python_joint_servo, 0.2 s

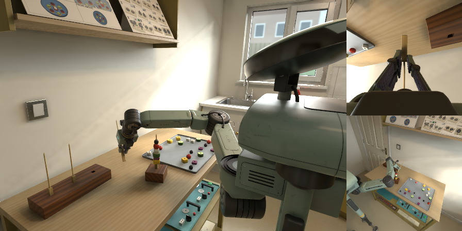R joints 63 108 -82 106 -107 81 75, 827 -124 140, 56 -29 -78, 46 89 0, 13. Torso joints 616. Base. Camera 128 550 574, 50 -82 -27, -85 -52 1
arm.servo_j([1.095, 1.893, -1.427, 1.854, -1.874, 1.411, 1.304])
arm.gripper.move(0.013)
torso.move(0.616)
base.move(0.000, 0.000, 0.000)

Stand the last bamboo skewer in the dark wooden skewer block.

arm.servo_j([1.079, 1.885, -1.441, 1.921, -2.001, 1.326, 1.317])
arm.gripper.move(0.000)
